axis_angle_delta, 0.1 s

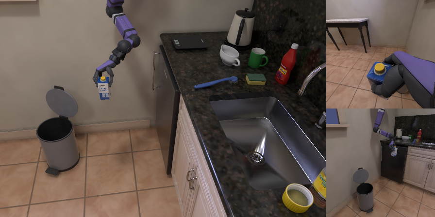R -147 -269 889, -6 -63 -78, -99 12 -2, 49, tips 15 14 122, 20 78 123, 4 78 123, -13 78 120, -28 73 108. Camera -88 -1477 1757, 17 74 -65, 98 -18 5

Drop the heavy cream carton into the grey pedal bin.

position: -0.1 0.1 -2.2; rotation: 0.94 -0.33 -0.04 0.1; gripper: 3.4; thumb: 0.0 2.4 -0.7; index: 0.0 -1.3 -0.1; middle: 0.1 -1.2 -0.3; ring: 0.0 -0.5 0.0; little: 0.0 0.0 0.0
